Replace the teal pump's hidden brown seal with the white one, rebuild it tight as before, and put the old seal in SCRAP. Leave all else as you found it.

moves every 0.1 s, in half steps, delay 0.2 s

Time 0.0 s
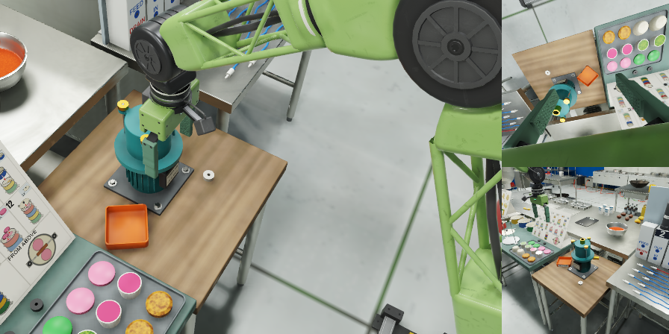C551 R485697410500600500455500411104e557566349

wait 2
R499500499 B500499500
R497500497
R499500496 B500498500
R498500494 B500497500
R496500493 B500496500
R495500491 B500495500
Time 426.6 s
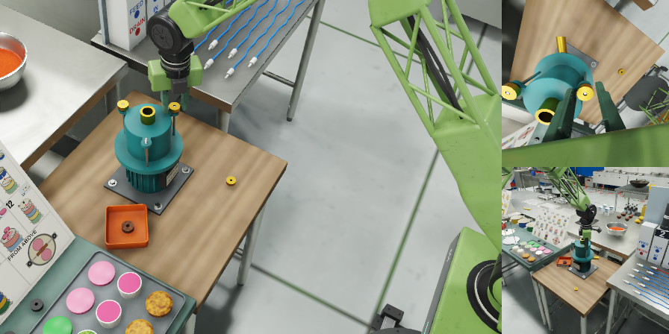C551 R482742478500600500589500546034e553598435

R500500500500496500500
R500500500500500500466
hold
R500500500
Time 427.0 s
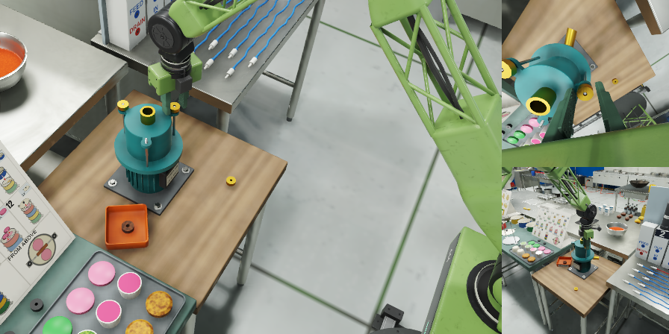C551 R482742478500600500580500560034e553598435

hold
hold
hold
R500500500500502500500
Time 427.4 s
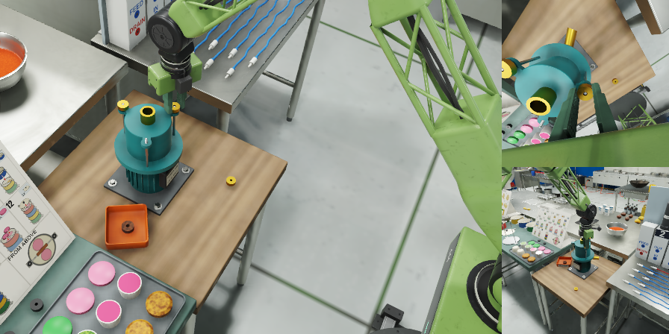C551 R482742477500600500580500560023e553598435

R500500500500528500500
R500500500500560500500
R500500500500574500500
R500500500500578500500
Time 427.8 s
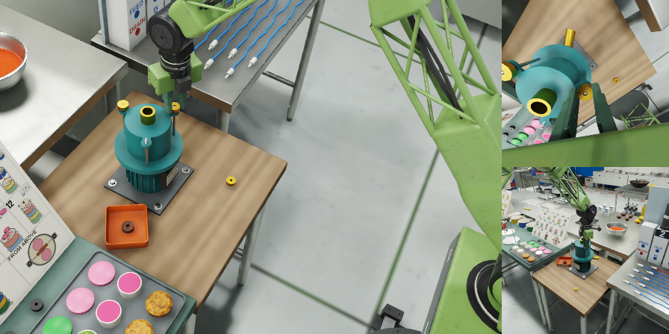C551 R482742477500600500588500547023e553598435

R500500500500580500500
R500500500500580500500
R500500500500578500500
R500500500499578499500
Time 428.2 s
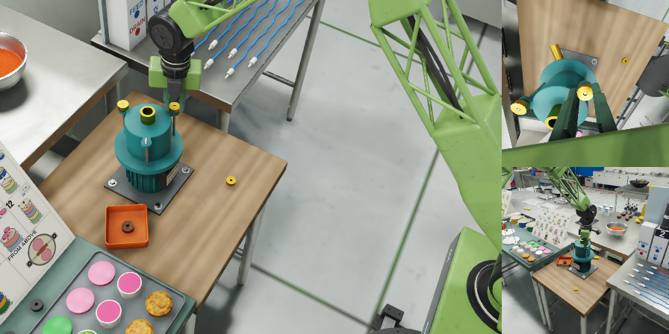C551 R482742477499600500599501489023e553598435

R500500500499578499500
R500500500500578500500
R500500500501580499500
R500500500499580499500
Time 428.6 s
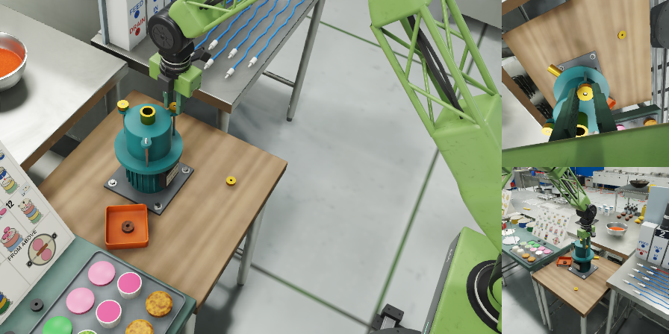C551 R482742477499600500576500435023e553598435

R500500500499578499500
R500500500500578500500
R500500500500578500500
R500500500500580500500
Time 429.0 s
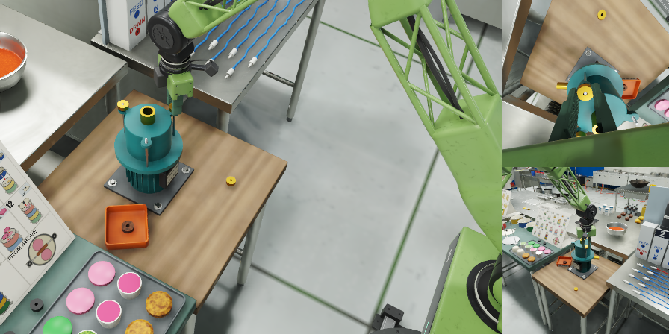C551 R482742477500600500525500403023e553598435

R500500500500580500500
R500500500500578500500
R500500500499578499500
R500500500499578499500
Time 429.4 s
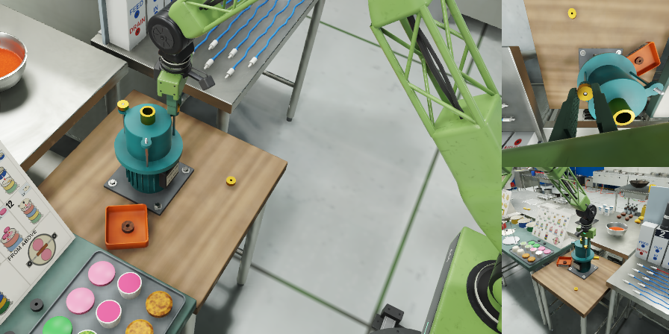C551 R482742477500600500466500406023e553598435

R500500500500580500500
R500500500500580500500
R500500500500578500500
R500500500500578500500
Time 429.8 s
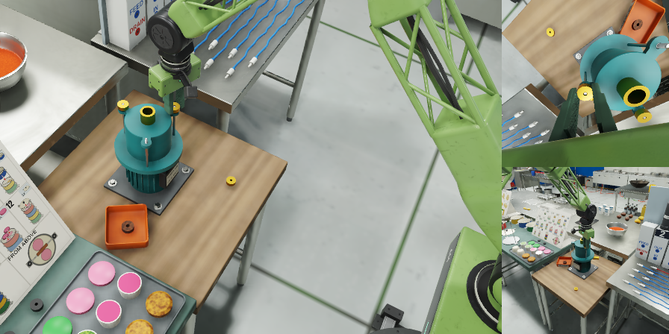C551 R482742477500600500418500442023e553598435

R500500500500578500500
R500500500500578500500
R500500500500580500500
R500500500500580500500
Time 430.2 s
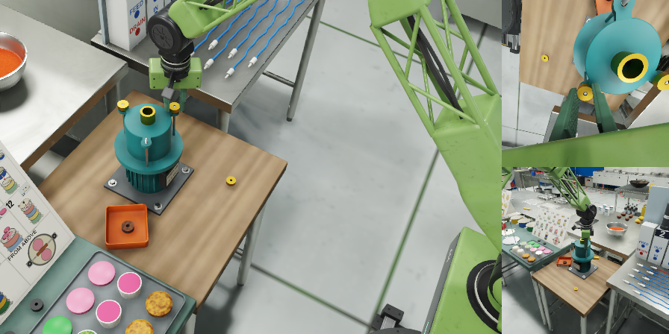C551 R482742477500600500400500498023e553598435

R500500500500578500500
R500500500500578500500
R500500500500580500500
R500500500499580499500
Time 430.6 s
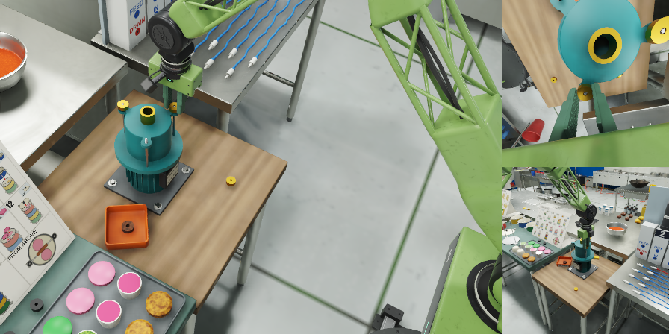C551 R482742477499600500417500556023e553598435

R500500500499578499500
R500500500500578500500
R500500500500578500500
R500498500499580499500
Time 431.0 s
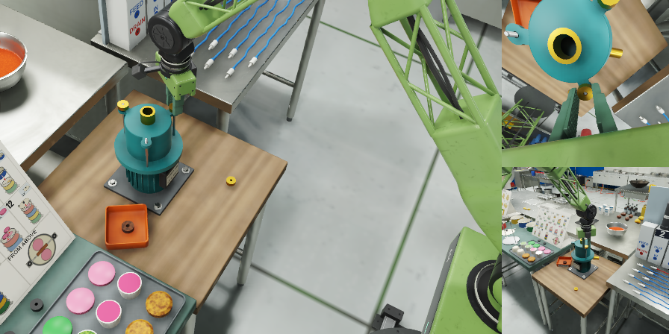C551 R482742477499600500463500593023e553598435

R500498500499564499500
R500498500500532500500
hold
hold
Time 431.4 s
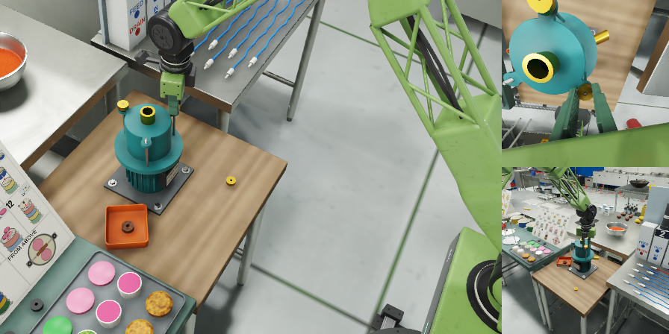C551 R482742477500600500513500599023e553598435

R500498500500500500511
hold
hold
hold
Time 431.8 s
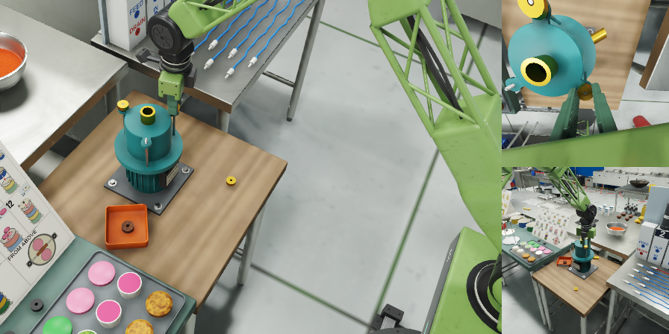C551 R482742477500600500515500599026e553598435

R500502500500498500500
R500502500500486500500
R500502500500470500500
R500502500500450500500
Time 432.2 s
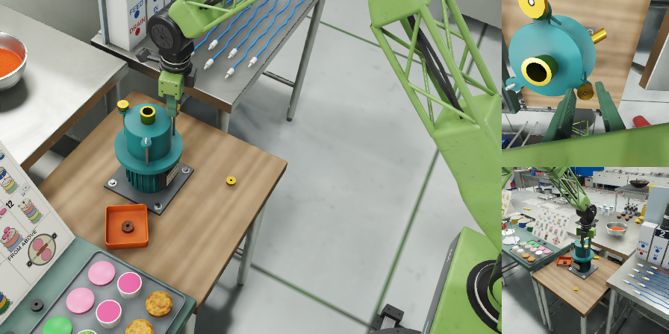C551 R482742477500600500513500599034e553598435

R500500500500430500500
R500500500500422500500
R500500500500420500500
R500500500500420500500
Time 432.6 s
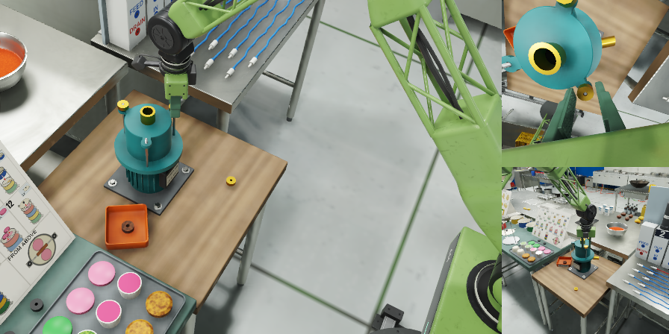C551 R482743477500600500470500595034e553598435

R500500500500420500500
R500500500500420500500
R500500500500422500500
R500500500500422500500
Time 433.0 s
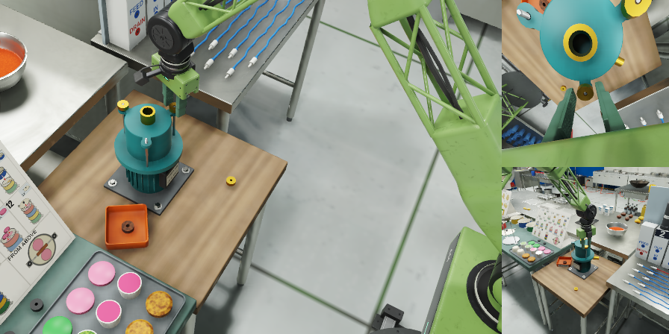C551 R482743477500600500420500561034e553598435

R500500500500420500500
R500500500500420500500
R500500500500420500500
R500500500500420500500
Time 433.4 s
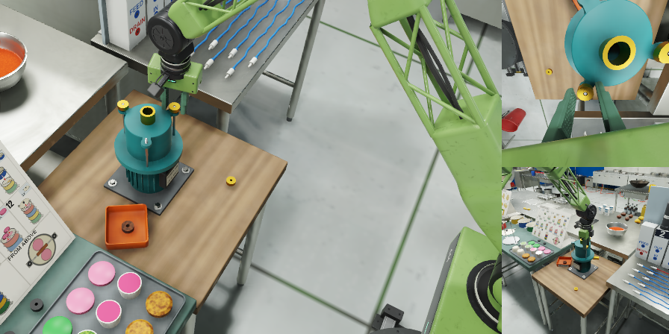C551 R482743477500600500400500504034e553598435

R500500500500420500500
R500500500500420500500
R500500500500422500500
R500500500500422500500
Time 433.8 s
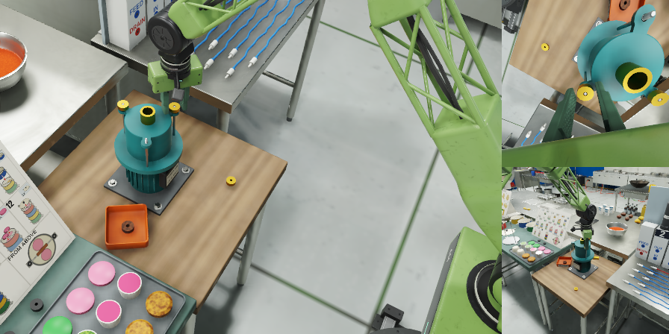C551 R482743477500600500416500446034e553598435

R500500500500420500500
R500500500500420500500
R500500500500420500500
R500500500500420500500
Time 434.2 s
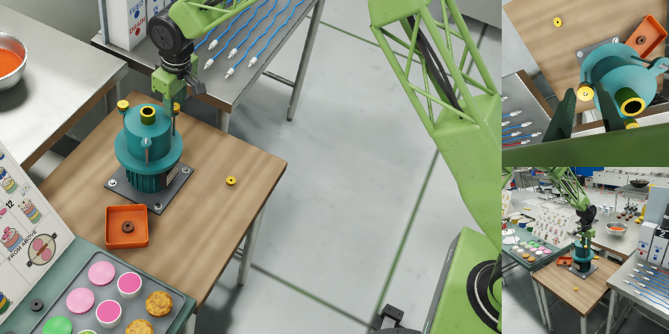C551 R482743477500600500462500408034e553598435

R500500500500420500500
R500500500500420500500
R500500500500420500500
R500500500500422500500
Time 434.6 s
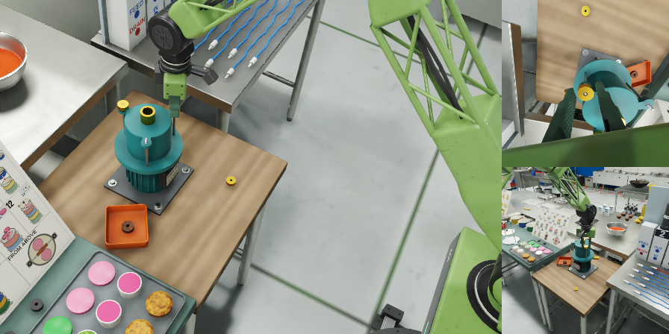C551 R482743477500600500522500402034e553598435

R500500500500422500500
R500500500500420500500
R500500500500420500500
R500500500500420500500
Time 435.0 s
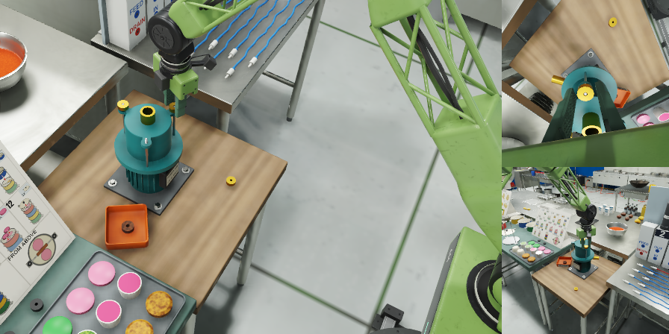C551 R482743477500600500574500432034e553598435

R500500500500420500500
R500500500500420500500
R500500500500420500500
R500500500500420500500
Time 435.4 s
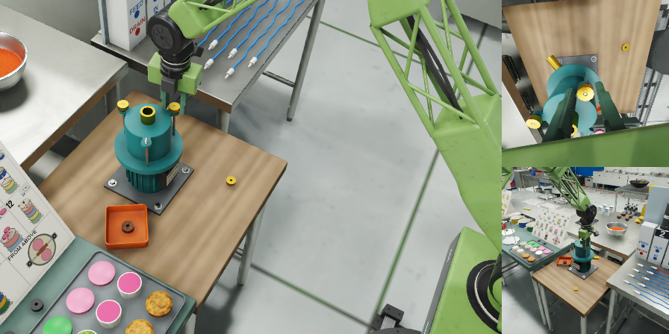C551 R482743477500600500599500487034e553598435

R500500500500422500500
R500500500500424500500
R500500500500448500500
R500500500500480500500
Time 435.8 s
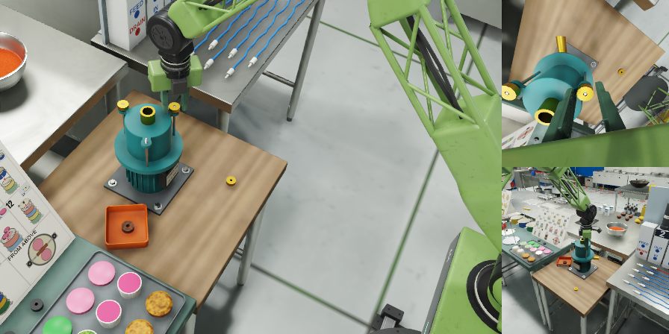C551 R482743478500600500589500546034e553598435

hold
R500500500500500500466
hold
hold
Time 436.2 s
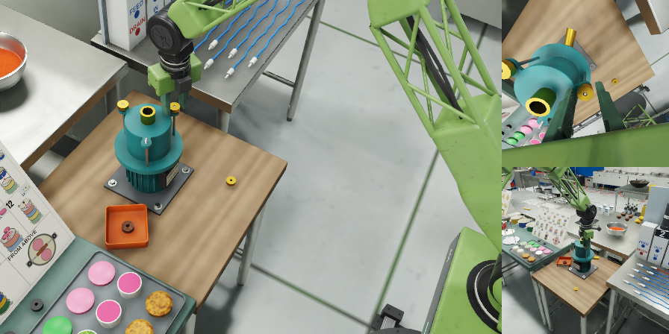C551 R482743478500600500580500560034e553598435

hold
hold
hold
R500500500500502500500
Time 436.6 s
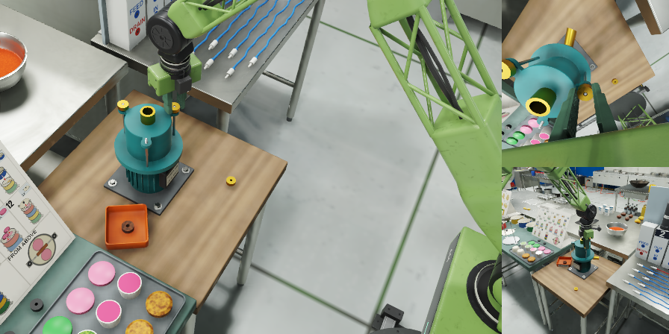C551 R482743477500600500580500560023e553598435

R500500500500528500500
R500500500500560500500
R500500500500576500500
R500500500500580500500
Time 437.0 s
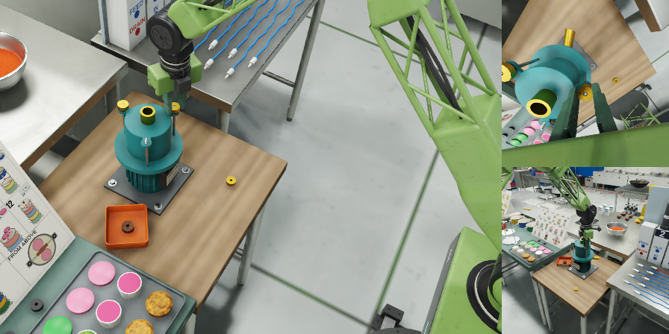C551 R482743477500600500588500547023e553598435

R500500500500580500500
R500500500500580500500
R500500500500580500500
R500500500500580500500
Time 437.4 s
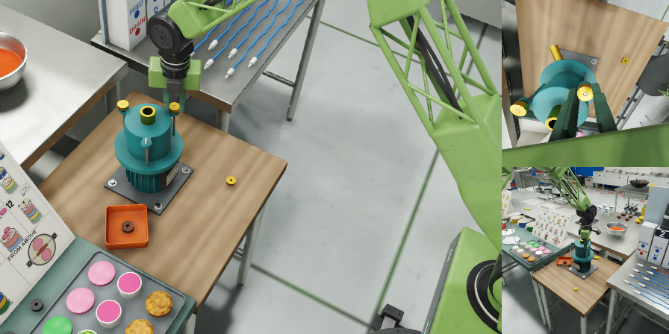C551 R482743477500600500599500488023e553598435

R500500500500580500500
R500500500500580500500
R500500500500580500500
R500500500500580500500
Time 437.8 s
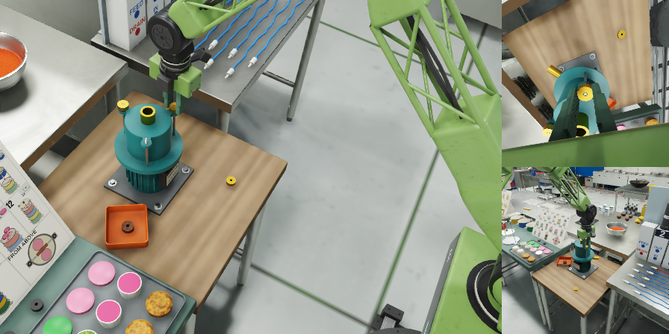C551 R482743477500600500574500433023e553598435

R500500500500580500500
R500500500500580500500
R500500500500580500500
R500500500500580500500
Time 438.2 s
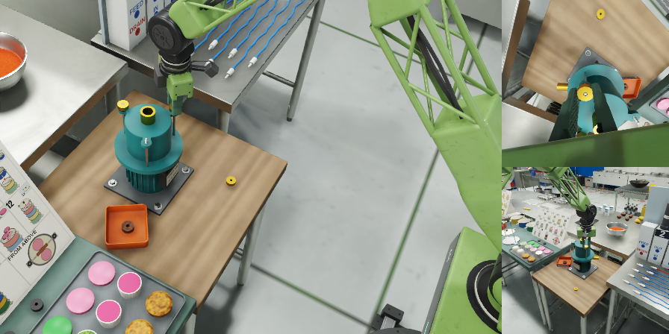C551 R482743477499600500523500403023e553598435

R500500500499580499500
R500498500499580499500
R500498500500580500500
R500498500500580500500
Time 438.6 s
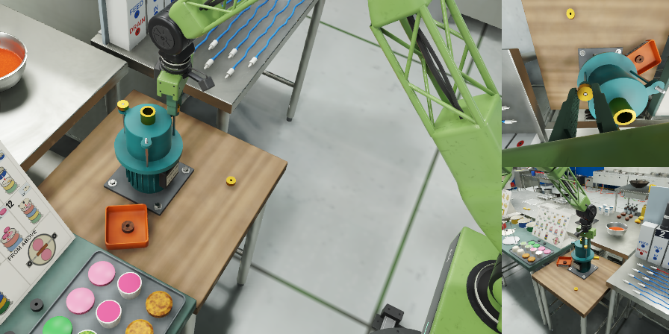C551 R482743477500600500463500407023e553598435

R500498500500580500500
R500498500500580500500
R500498500500580500500
R500498500500580500500
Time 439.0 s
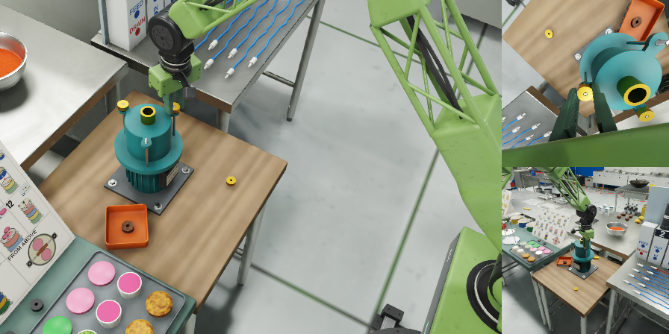C551 R482743477500600500416500445023e553598435

R500498500500580500500
R500498500499580499500
R500498500499582499500
R500498500500582500500
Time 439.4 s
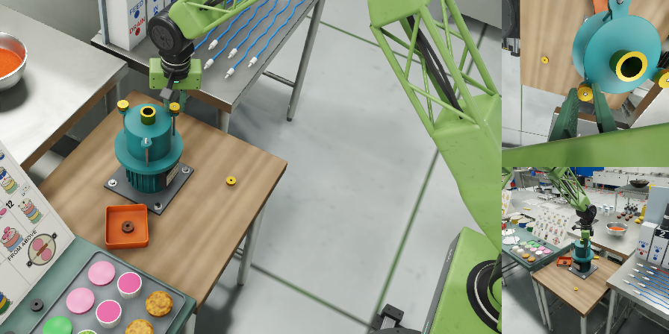C551 R482743477500600500400500503023e553598435

R500498500501580499500
R500498500501578499500
R500498500500556500500
hold
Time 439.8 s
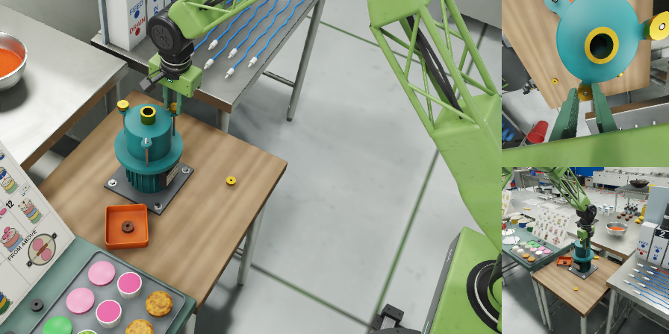C551 R482743477500600500419500559023e553598435

hold
R500498500500504500511
hold
hold
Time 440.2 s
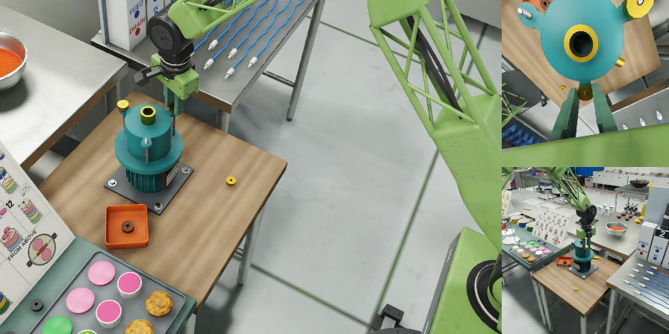C551 R482743477500600500430500571023e553598435

hold
hold
R500486500500492500500
R500468500500480500500
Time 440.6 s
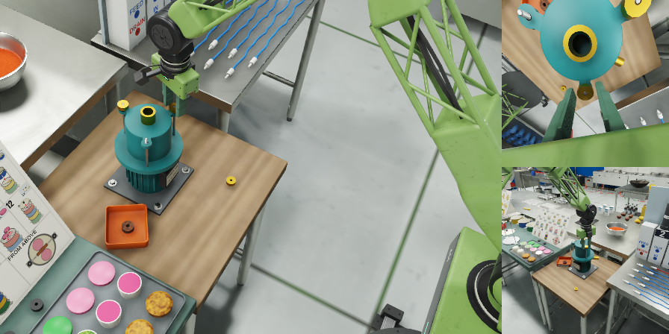C551 R482742477500600500431500572035e553598435

R507460499500470500500
R513466497500466500500
R526476496500466500500
R539490492500466500500
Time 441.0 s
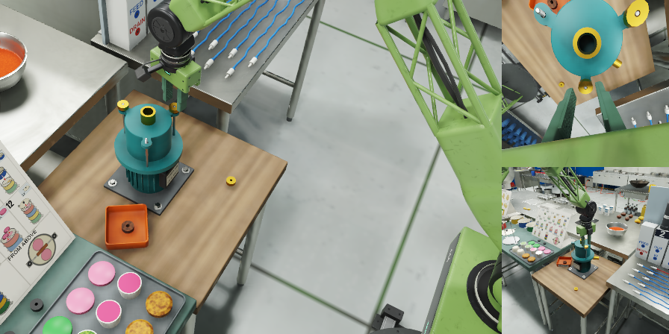C551 R483736477500600500420500559035e557594433

R550506490500464500500
R559522488500464500500
R562534488500466500500
R560542489499466499500
